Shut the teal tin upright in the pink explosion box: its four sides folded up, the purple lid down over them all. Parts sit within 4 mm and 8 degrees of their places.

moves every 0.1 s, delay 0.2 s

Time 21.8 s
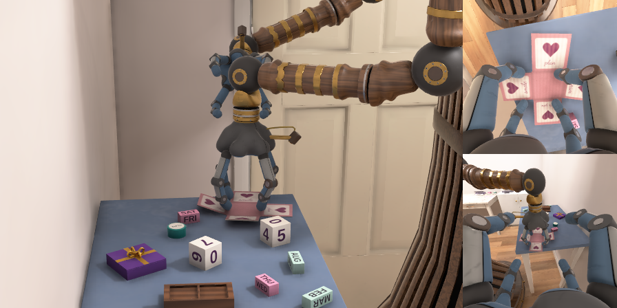C518 R509607710495521402430569518140t500420679i580500679m500580679r420500679e605548798 L510654651499600493564495424085t500551679i555501679m499446679r449500679e604571612

L502503499500500500500t500498499i494497498m502507498r504500498
L502504498505500499500t500495498i489497498m502512497r509500497
L501505496510500499500t500493498i487497497m503513497r510500497
L501503494512500499500r507500498
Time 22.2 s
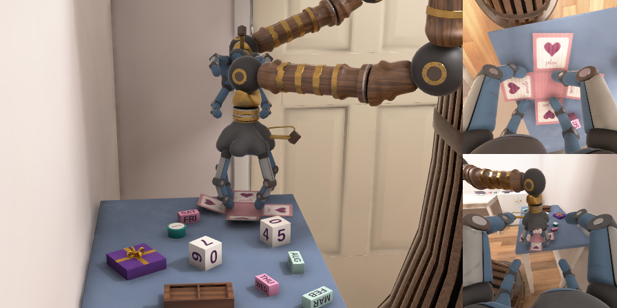C518 R509607710495521402430569518140t500420679i580500679m500580679r420500679e605548798 L510654652499600493564495424078t500546678i553503678m497448679r456500678e604571612

L501500494512500499500
L501500495512500500500
L501500495513500500500
L501500495514500499500
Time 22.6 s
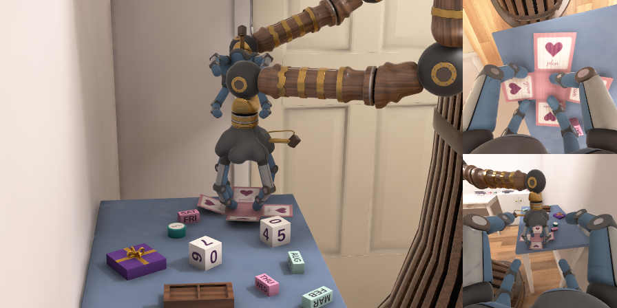C518 R509607710495521402430569518140t500420679i580500679m500580679r420500679e605548798 L510655651501600510564507424070t500540676i551504678m496450678r465500676e607571610

L501500495514500499500
L501500496513500500500
L501500496513500500500
L501501497509500500500
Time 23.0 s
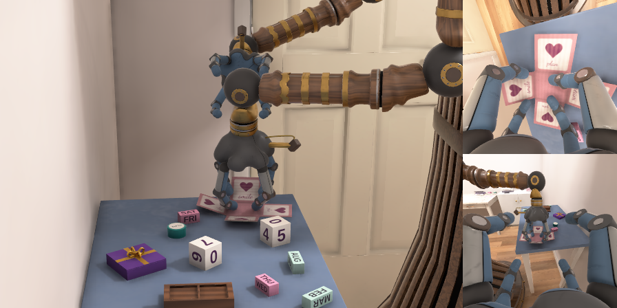C518 R509607710495521402430569518140t500420679i580500679m500580679r420500679e605548798 L510654650503596528565519427066t500537675i549505678m495451678r465500675e609571609

hold
hold
L501503501502501501500
L501503501501501501500t500504502i492496497m504511496r499501500
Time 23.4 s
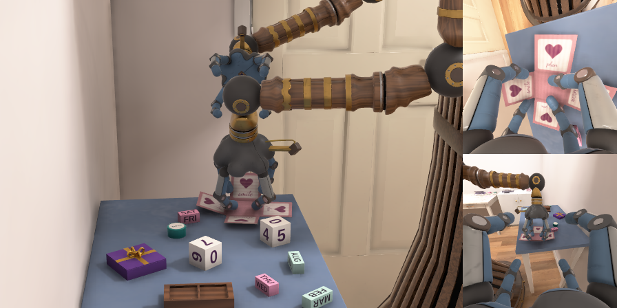C518 R509607710495521402430569518140t500420679i580500679m500580679r420500679e605548798 L510653649503593537566526429065t500536674i548505678m495451679r466499675e610571609

L501503503494501501500t500510504i498496499m504505498r492501502
L501502506487501502500t500521505i508496501m504493500r479501504
L501499506483501502500t500528505i516496501m504485501r471500504
L503494505483500502500t500528504i517496501m504483501r471500503
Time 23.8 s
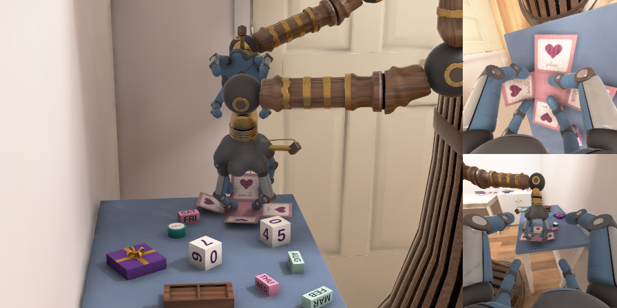C518 R509607710495521402430569518140t500420679i580500679m500580679r420500679e605548798 L510653650503594533565523428066t500536674i548505678m495451678r465500675e610571609

L504487500490500502500t500521501i513497500m503488500r477500501
L505482495497500502500t500506500i505499500m502495500r491500500
L508487491496500503500t500499500i501499500m501499500r499500500
L509495489494500506500i499500500r503500500
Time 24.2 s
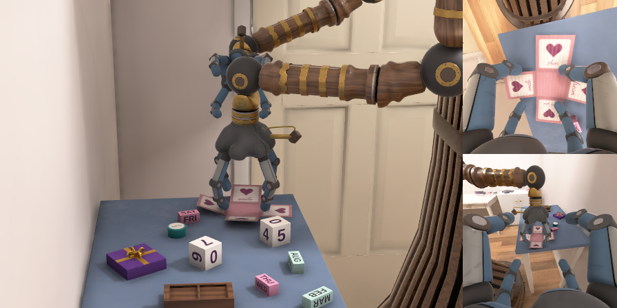C518 R509607710495521402430569518140t500420679i580500679m500580679r420500679e605548798 L511650651501599511565508424111t500566679i564501679m499436679r435500679e609571610

L508499491494500506500r503500500
L507501493495500505500
L503500496497500503500t500499500
hold
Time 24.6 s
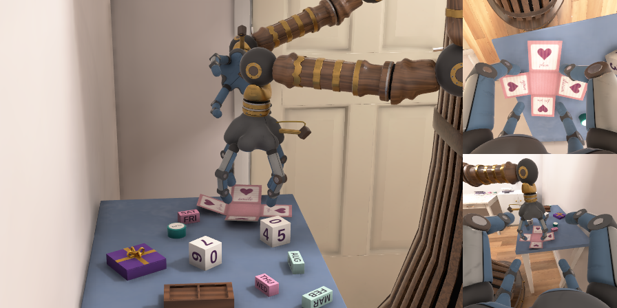C518 R509607710495521402430569518140t500420679i580500679m500580679r420500679e605548798 L514647647494600504564507424111t500566679i565500679m500435679r434500679e616571609

hold
hold
L500508498
L498515497
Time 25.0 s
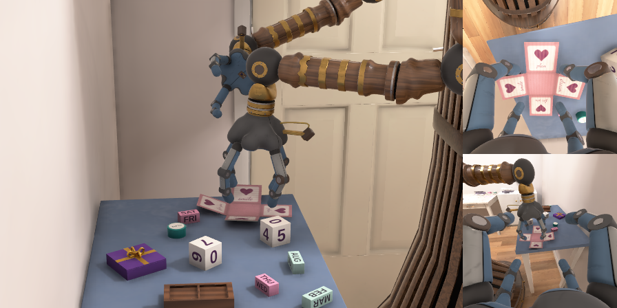C518 R509607710495521402430569518140t500420679i580500679m500580679r420500679e605548798 L514647646491600501564506423111t500565679i565500679m500435679r434500679e618571608

L498517497
L500514498
L501508499
hold
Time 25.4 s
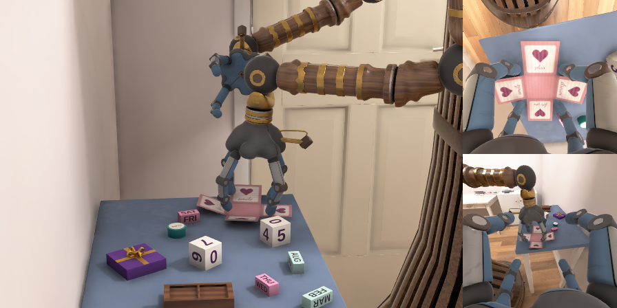C518 R509607710495521402430569518140t500420679i580500679m500580679r420500679e605548798 L513653645492600501564506423111t500565679i565500679m500435679r435500679e616571608

L502503499
hold
Lt500497500i497500500m500503500r503500500
L503503499t500492500i492500500m500509500r509500500
L504503499t500488500i488500500m500512500r512500500
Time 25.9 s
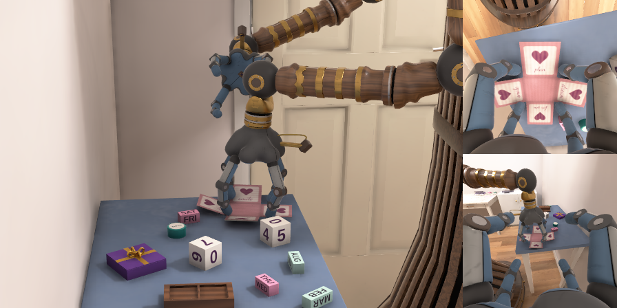C518 R509607710495521402430569518140t500420679i580500679m500580679r420500679e605548798 L513654645492600501564506423110t500565679i565500679m500435679r435500679e616571609

L505503499t500488500i488501500m500512500r512500500
L505503499t500488500i488501501m500513500r512500500
L505502499t500488500i489501501m500511500r511500500
L505503499t500501500i501501500m500506500r506500500
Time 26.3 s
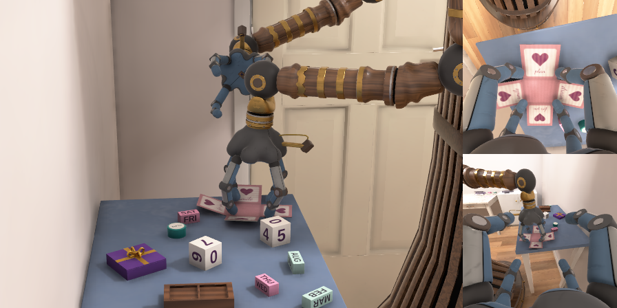C518 R509607710495521402430569518140t500420679i580500679m500580679r420500679e605548798 L514654645492600501564505423088t500554679i555499679m500447679r447500679e616571608

L504503500t500498499i498502499m500502499r501500499
L503504500500500500500t500495498i493503498m500504498r504500498
L502505500500500495500t500491498i488503498m500509497r508500497
L500505500499500490500t500490498i486504497m500511497r511500497
